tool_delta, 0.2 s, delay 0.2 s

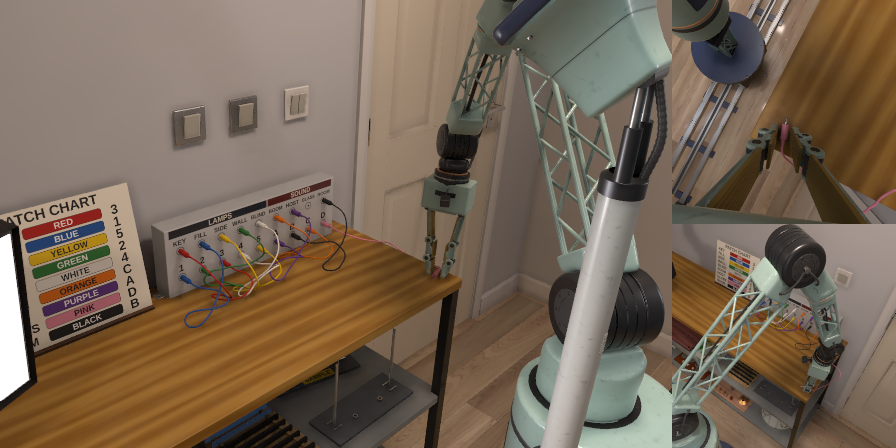R 301 823 1499, -5 99 -11, -90 0 43, 26. Camera 849, 2 43 90, 100 -4 0

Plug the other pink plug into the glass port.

R500500501500500501487
